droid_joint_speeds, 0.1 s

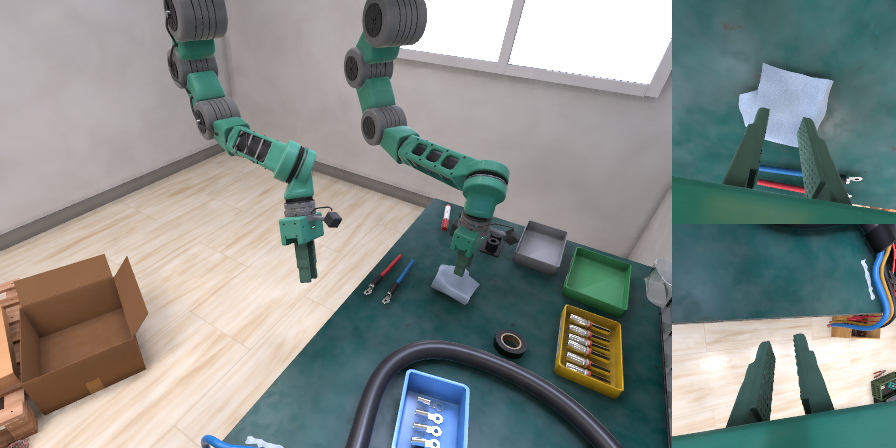R joints -38 -32 69 62 145 83 -56, 444 60 883, 48 15 -86, 84 -34 41, 22. L joints 28 -38 62 73 137 121 -18, 329 420 826, -2 2 -100, 79 -62 -3, 32. Torso joints 338. Base. Camera 1031 106 1439, -82 1 -57, -1 100 3

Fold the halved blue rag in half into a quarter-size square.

[0.00, 0.00, 0.00, 0.00, 0.00, 0.00, 0.00, 0.79, 0.49, -0.28, -0.01, 0.25, 0.16, -0.14, -0.40, 1.00, 0.000, 0.000, 0.000, 0.00]
